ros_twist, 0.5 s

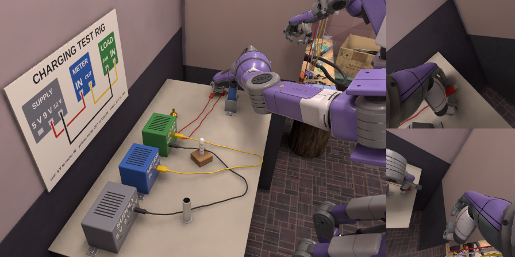R 451 -336 192, 0 0 -100, 99 -17 0, 9, tips 18 30 106, 18 64 108, 6 43 74, -10 40 66. L 630 -131 -4, 0 0 -100, -99 -16 0, 16, tips 17 -25 106, 17 -68 107, 6 -43 74, -10 -40 66. Base. Camera 69 830 732, 46 -62 -64, -80 -60 0

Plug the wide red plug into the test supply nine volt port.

right_twist: {linear: {x: 0.000, y: 0.000, z: 0.000}, angular: {x: 0.00, y: 0.00, z: 0.00}}
right_gripper: {position: 0.009}
right_thumb: {thumb_x: 0.000, thumb_y: 0.000, thumb_z: 0.000}
right_index: {index_x: 0.000, index_y: 0.000, index_z: 0.000}
right_middle: {middle_x: 0.000, middle_y: 0.000, middle_z: 0.000}
right_ring: {ring_x: 0.000, ring_y: 0.000, ring_z: 0.000}
left_twist: {linear: {x: 0.000, y: 0.000, z: -0.002}, angular: {x: 0.00, y: 0.00, z: 0.00}}
left_gripper: {position: 0.009}
left_thumb: {thumb_x: 0.002, thumb_y: -0.010, thumb_z: 0.002}
left_index: {index_x: 0.002, index_y: 0.008, index_z: 0.001}
left_middle: {middle_x: 0.000, middle_y: 0.000, middle_z: 0.000}
left_ring: {ring_x: 0.000, ring_y: 0.000, ring_z: 0.000}
cmd_vel: {linear: {x: 0.000, y: 0.000}, angular: {z: 0.000}}
